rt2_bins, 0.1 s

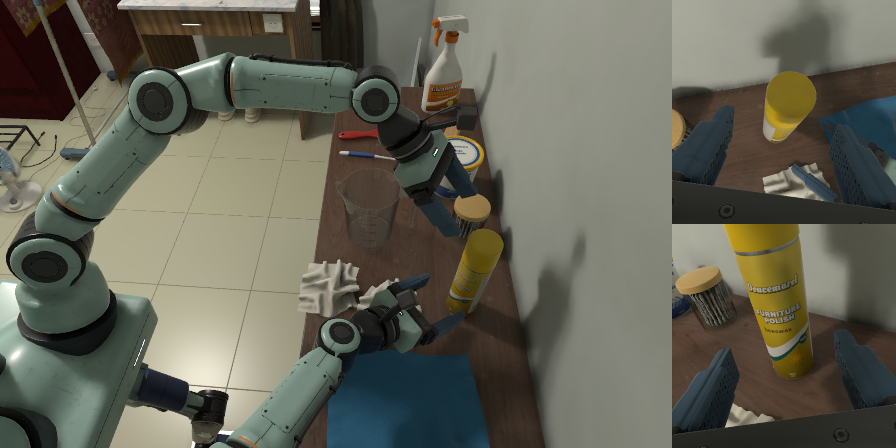R 594 187 97, 75 58 -31, 61 -79 0, 80. L 603 259 259, 62 -25 -74, -37 -93 0, 80. Camera 464 -199 768, -8 63 -77, 100 9 -3

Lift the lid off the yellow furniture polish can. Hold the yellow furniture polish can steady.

0 128 128 128 128 128 128 38 128 128 128 128 128 128 38
